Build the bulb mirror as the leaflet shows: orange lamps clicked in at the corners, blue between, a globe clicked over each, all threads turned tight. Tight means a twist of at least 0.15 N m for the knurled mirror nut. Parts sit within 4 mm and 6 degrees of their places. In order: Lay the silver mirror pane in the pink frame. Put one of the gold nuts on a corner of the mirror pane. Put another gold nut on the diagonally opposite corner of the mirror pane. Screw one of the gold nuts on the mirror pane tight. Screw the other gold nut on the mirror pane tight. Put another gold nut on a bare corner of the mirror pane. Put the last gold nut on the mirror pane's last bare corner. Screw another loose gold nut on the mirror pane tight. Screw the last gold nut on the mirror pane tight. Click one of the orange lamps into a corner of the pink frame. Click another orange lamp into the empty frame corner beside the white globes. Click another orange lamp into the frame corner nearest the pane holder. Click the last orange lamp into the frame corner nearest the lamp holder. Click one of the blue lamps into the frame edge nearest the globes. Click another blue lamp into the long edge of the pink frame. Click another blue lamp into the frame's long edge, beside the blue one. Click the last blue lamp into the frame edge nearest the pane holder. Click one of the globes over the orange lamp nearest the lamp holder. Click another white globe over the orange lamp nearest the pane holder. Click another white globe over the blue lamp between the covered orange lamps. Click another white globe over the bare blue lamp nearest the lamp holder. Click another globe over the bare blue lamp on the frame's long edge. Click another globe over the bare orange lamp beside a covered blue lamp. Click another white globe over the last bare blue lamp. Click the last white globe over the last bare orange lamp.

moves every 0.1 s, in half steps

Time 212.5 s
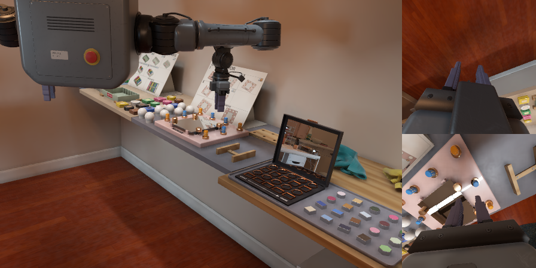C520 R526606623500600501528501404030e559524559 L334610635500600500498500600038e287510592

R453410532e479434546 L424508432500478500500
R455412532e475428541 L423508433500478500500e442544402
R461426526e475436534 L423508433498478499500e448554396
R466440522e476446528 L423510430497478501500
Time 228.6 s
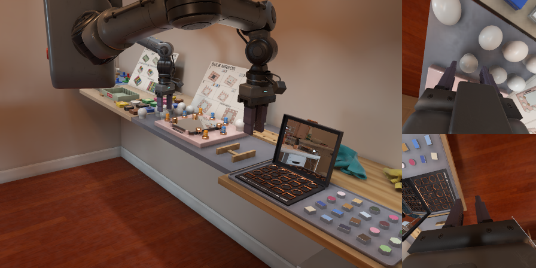C520 R545583479500600500421500439030e502501421 L462629680500600500559500581056e396526678

L498546499
L498538499
L500524500
L500512500
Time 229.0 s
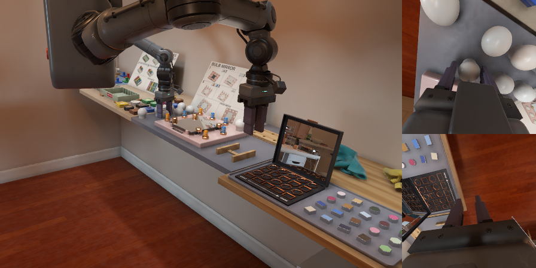C520 R545583479500600500421500439030e502501421 L461636680500600500559500581056e399528678

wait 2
L500500500500500500460
L502500501500500500460
L500500500500500500460
L500500500
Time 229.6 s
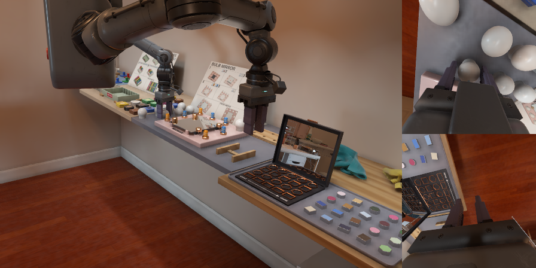C520 R545583479500600500421500439030e502501421 L461637680500600500559500581056e399528678

hold
hold
hold
hold
L500500500500500500490
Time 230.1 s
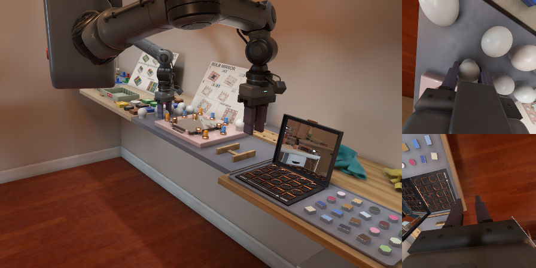C520 R545583479500600500421500439030e502501421 L461637680500600500559500581047e399528678

L500500500500500500490
L500494500500500500490
L500472500
L501448498
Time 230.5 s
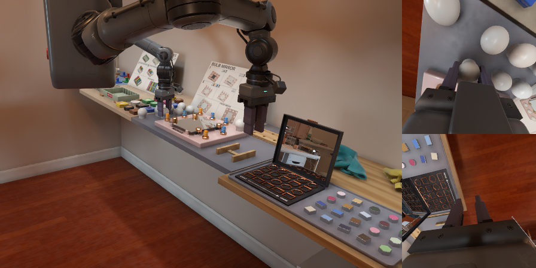C520 R545583479500600500421500439030e502501421 L462633680501600500559500581046e398527678

L512432484
L526428464
L541450439
L554478421
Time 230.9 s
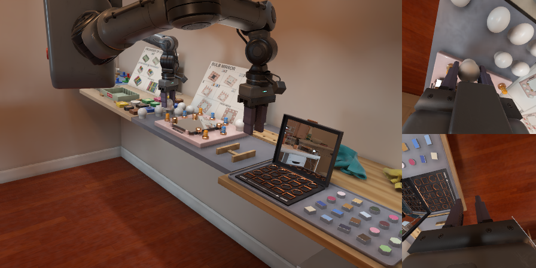C520 R544583479500600500421500439030e502501421 L468620669500600500559500581046e399525678

L561492410
L561496410
L561496410
L561494410e593490481
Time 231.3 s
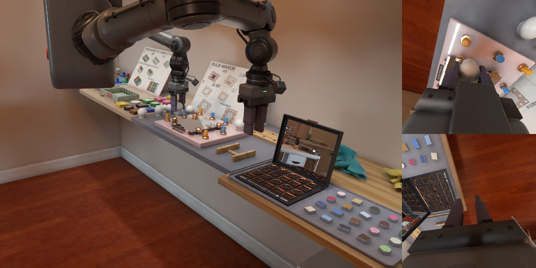C520 R545583479500600500421500439030e502501421 L480619652500600500559500581046e417523677

L561494410500500500500e593490477
L561494413e592492471
L560496412e591492466
L561494410
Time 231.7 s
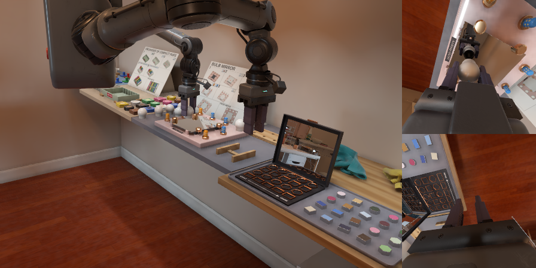C520 R545583479500600500421500439030e502501421 L495618629500600500559500581046e438521670

L561494410
L560496412e585484444
L561496413e587478433
L558498418
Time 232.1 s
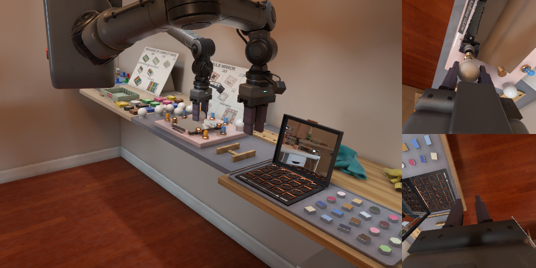C520 R545583479500600500421500439030e502501421 L509616609500600500559500581046e458518657

L544510433
L527520455
L513512478
hold
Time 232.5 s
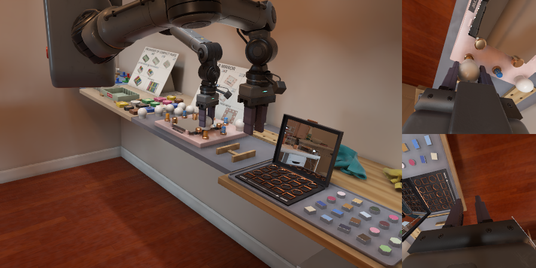C520 R545583479500600500421500439030e502501421 L514619600500600500559500581046e467520648

hold
hold
hold
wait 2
L499502502
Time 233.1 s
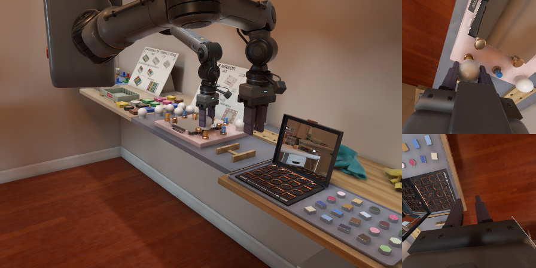C520 R545583479500600500421500439030e502501421 L514619601500600500559500581046e467520648

hold
L500500500
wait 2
L500520500
L501542498
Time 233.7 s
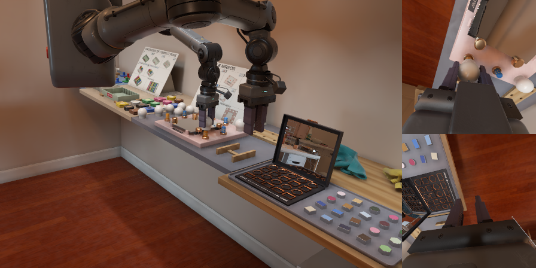C520 R545583479500600500421500439030e502501421 L514621601500600500559500581046e467522648

L499548497
L500542500
L499536502
L500532500
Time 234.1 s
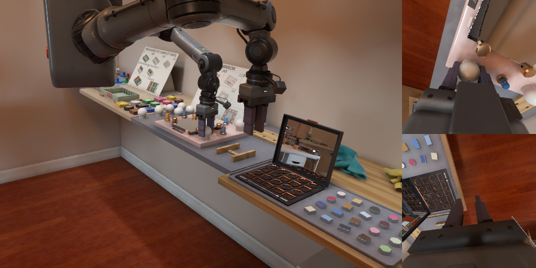C520 R545583479500600500421500439030e502501421 L514630601500600500559500581047e468527647

L500522500
L500518500
L498504499
L498494499
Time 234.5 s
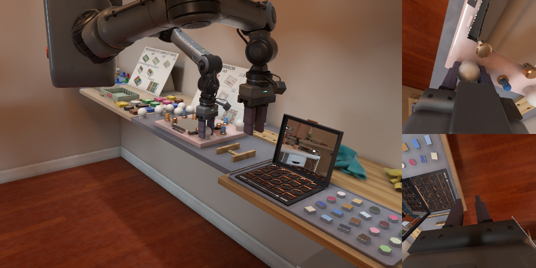C520 R545583479500600500421500439030e502501421 L514632601500600500559500581046e468528647

L500492500
L500492500
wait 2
L500492500500500500510
hold
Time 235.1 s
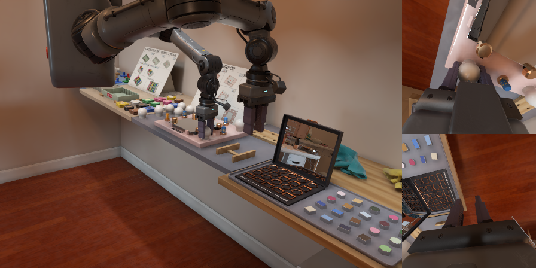C520 R544583479500600500421500439030e502501421 L514632601500600500559500581046e468528647

hold
hold
hold
hold
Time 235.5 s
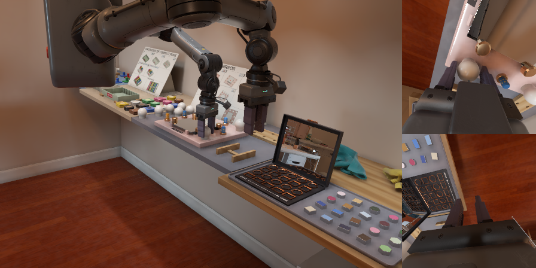C520 R545583479500600500421500439030e502501421 L514630601500600500559500581056e468527647

L498488499
L500462500
L499436509500496500500
L490422524500492500503e474450524
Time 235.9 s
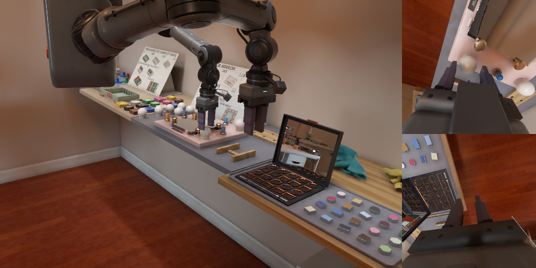C520 R545583479500600500421500439030e502501421 L514622601500600500558500582056e467523649

L481432547499488502500
L469464575501484503500
L465488593500484500500
L461500600500484500500
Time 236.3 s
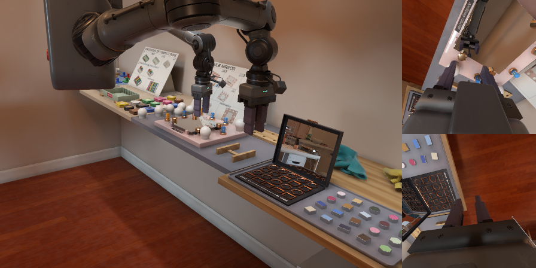C520 R545583479500600500421500439030e502502421 L507613619500600500547500588059e455517659

L460500602500482500500
L460502602500482500500e428498543
L460502602502482501500
L461500600502482501500
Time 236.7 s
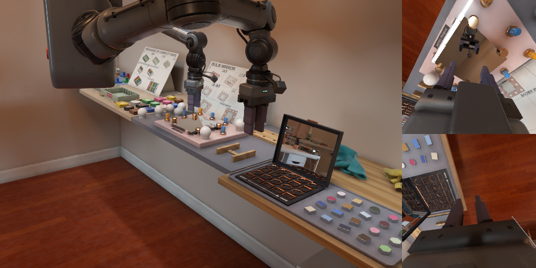C520 R545583479500600500421500439030e502501421 L498613642500600500534500594059e438517669

L461500600500482500500
L461500600500484500500
L461500600500484500500
L461500600500482500500
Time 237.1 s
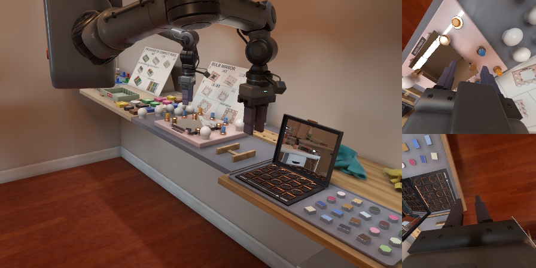C520 R545583479500600500421500439030e502501421 L490613665500600500522500598059e423519675

L461500600502482501500e452500511
L461500600502482501500e458498508
L463510597500482500500
L464530591500482500500
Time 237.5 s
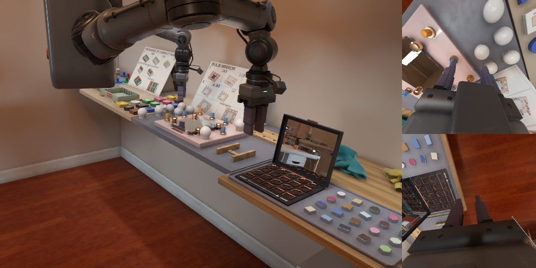C520 R545583479500600500421500439030e502501421 L481615687500600499508501600059e414520677

L473544568502484501500
L486552536502488501500
L496542514
L498520503501498498500
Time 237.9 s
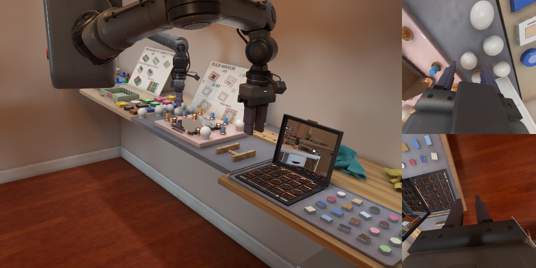C520 R545583479500600500421500439030e502501421 L478624695500600500501500600059e414524677

hold
hold
hold
hold
L503518499
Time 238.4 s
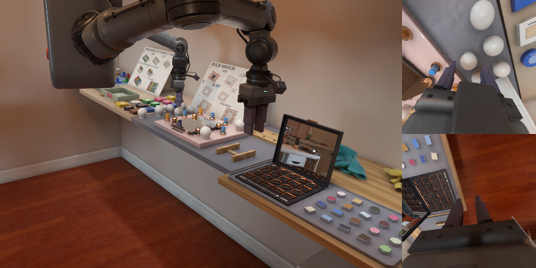C520 R545583479500600500421500439030e502501421 L479625695500600500500500600059e414524677

L503538499
L501546498
L501544498
L500536500
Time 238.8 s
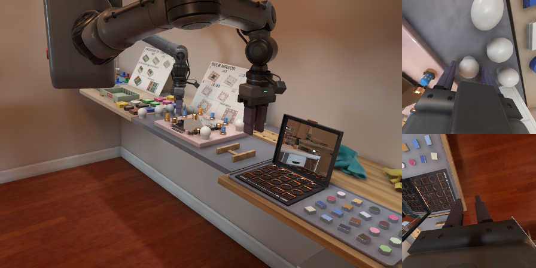C520 R545583479500600500421500439030e502501421 L479634694500600500500500600059e417527677

L500524500500500500500
L500512500
hold
hold
L500500500500500500460
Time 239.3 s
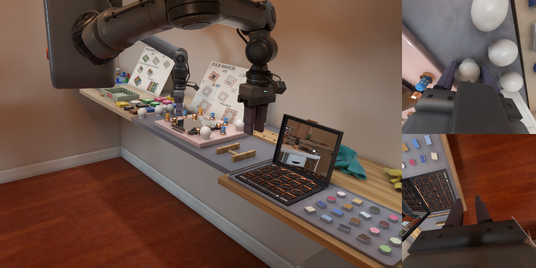C520 R545583479500600500421500439030e502501421 L479637694500600500500500600059e418529676

L500500500500500500460
L500500500500500500460
L500500500500500500460
L500500500500500500490
L500500500500500500490
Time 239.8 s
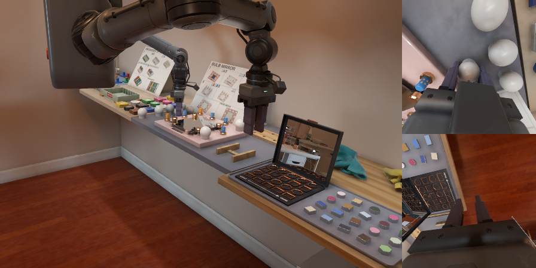C520 R545583479500600500421500439030e502501421 L479637694500600500500500600047e418529676

L500494500500500500490
L500472500500502500500
L504448498500506500500e489472503
L512430484500508500500
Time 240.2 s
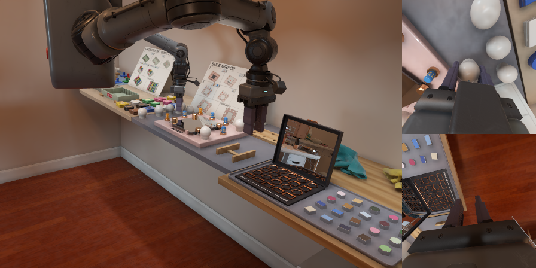C520 R545583479500600500421500439030e502501421 L479629694500600500503500600047e416526677

L526426464499510502500
L543452440499512502500
L558480423500512500500
L561492413500512500500
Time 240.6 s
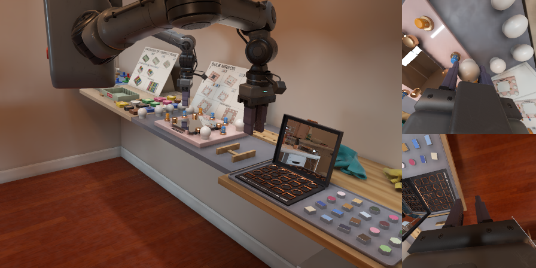C520 R545583479500600500421500439030e502501421 L490620679500600500512500599047e421522676

L562494411499512502500
L564496412500512500500e566490479
L564496412500512500500
L563494414500512500500
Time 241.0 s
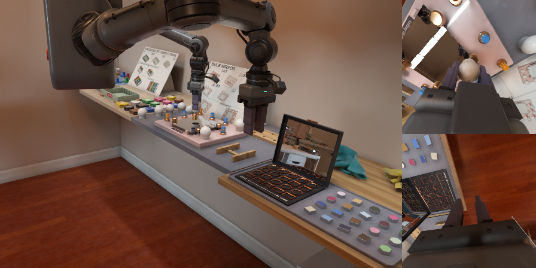C520 R544583479500600500421500439030e502502421 L504618659500600500521500598047e435520671

L563494414498512499500
L563494414498512499500
L563496414500512500500
L564494412500512500500
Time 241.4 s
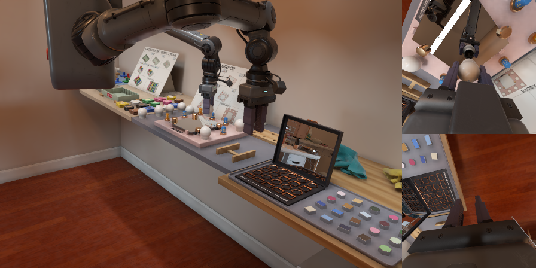C520 R545583479500600500421500439030e502502421 L516617642500600500529500596047e451520662

L564494412500512500500
L561498413500512500500e570496437
L558500418500510500500
L547510437499508497500
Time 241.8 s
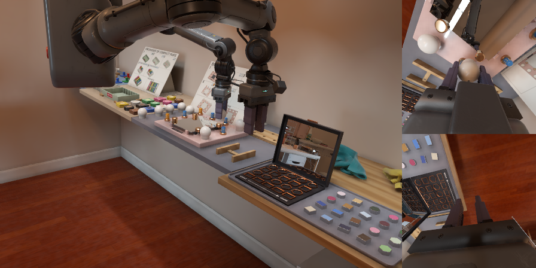C520 R545583479500600500421500439030e502501421 L531617621499600500538500592047e467520648

L530520457499508497500
L514514480500504500500
hold
hold
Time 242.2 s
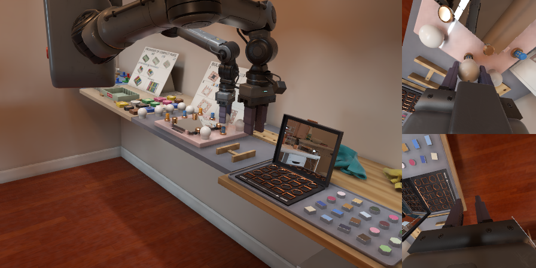C520 R545583479500600500421500439030e502501421 L534619617500600500541500591047e471522643

hold
L498520499
L497542498
L496550500
